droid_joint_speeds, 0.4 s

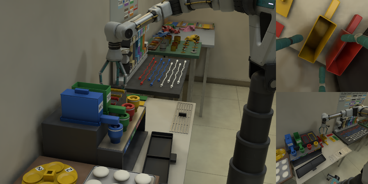R joints 73 60 -93 93 81 -73 -33, 566 -411 160, -1 1 -100, 38 92 1, 93, tips 0 -53 199, 46 26 199, -45 26 200. Torso joints 461. Base. Camera 765 1079 742, -20 -91 -37, -98 20 3

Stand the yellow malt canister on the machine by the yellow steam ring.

[-0.07, -0.03, 0.00, -0.05, -0.04, 0.08, -0.01, 0.47, 0.000, 0.000, 0.000, 0.000, 0.000, 0.000, 0.000, 0.000, 0.000, 0.000, 0.000, 0.000, 0.000]
